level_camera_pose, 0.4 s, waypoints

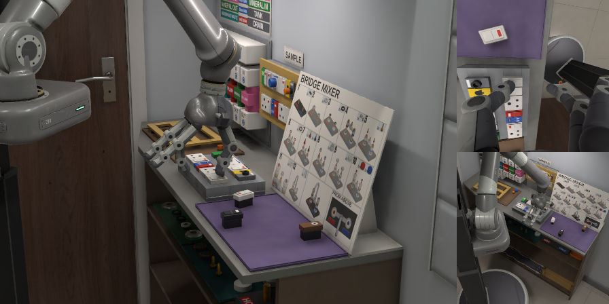R -66 548 1639, -15 99 -5, -93 -16 -33, 63, tips 0 -48 178, 30 123 159, 0 38 178, -30 124 157. Base. Camera 633, 0 30 95, 100 0 0
R484637660485599495407484467063t500500500i500500500m500500500r500500500 B500500500

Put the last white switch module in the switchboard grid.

R496634651490599495412489453057t500507498i500502498r500499500
